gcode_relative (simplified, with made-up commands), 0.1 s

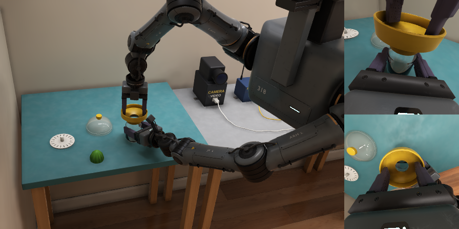R 348 -442 132, 0 0 -100, -83 55 0, 65. L 347 -439 57, 11 -97 -20, -99 -12 0, 65. Base. Camera 981 550 911, -53 -64 -55, -80 59 9

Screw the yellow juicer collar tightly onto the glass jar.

T1 G91 G1 X0.0 Y0.0 Z0.0 A-0.1 B0.1 C11.5 S64.5
T2 G91 G1 X0.0 Y0.0 Z0.0 A0.0 B0.0 C0.0 S54.9
